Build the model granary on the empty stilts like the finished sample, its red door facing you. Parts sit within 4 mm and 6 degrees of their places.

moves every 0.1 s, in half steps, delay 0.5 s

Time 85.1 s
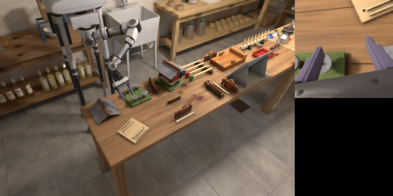C543 R469735497545571445422501437070e477653602

R498504465500540500500e499494494
R498504465500540500500e497486481
R498504465500540500500
R498504465500538500500
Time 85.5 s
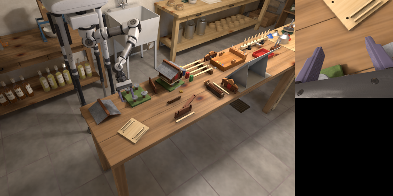C543 R469736489525571434406501465070e477654605

R500502473500528500500
R502498481498518501500
R503498487498514501500
R501498488500514500500e466454445
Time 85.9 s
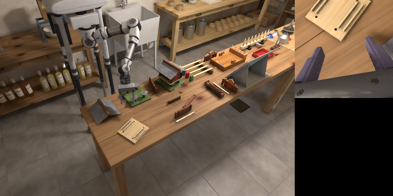C543 R469737482507571430401500490070e476650600

R498498487500514500500e482480464
R497502486502516499500e495498476
R499504476502526499500e493502463
R502506468502534499500
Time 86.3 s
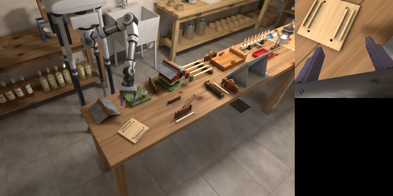C543 R469737478495570429400500507070e469636587

R502506459500538500500
R501504457500540500500
R502506454500540500500
R504504453500536500500
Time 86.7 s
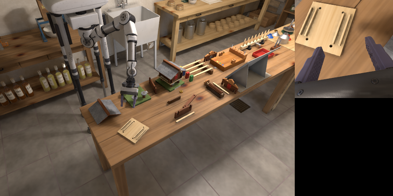C543 R469737474486571431402500520070e466633579

R504504458500528500500
R503504470500520500500
R501502484
hold
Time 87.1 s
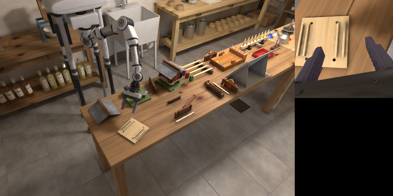C543 R469738465467571438412500547070e464638566

hold
R500500500500500500500
hold
hold
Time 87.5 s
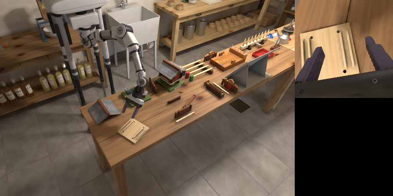C543 R469739458458571444420500560070e463644558

R494516492500500500471
R490532485
R488548479500498500500
R488556481
R491556487
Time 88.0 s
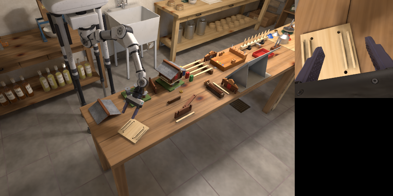C543 R469739458458571444420500560070e463645558

R496552491
R498542496
R500532500
R501516502
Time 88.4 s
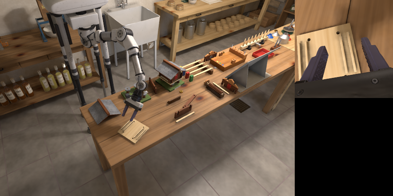C543 R467746455458571443420500560043e464651554

hold
R500500500
R500500500500500500471
hold
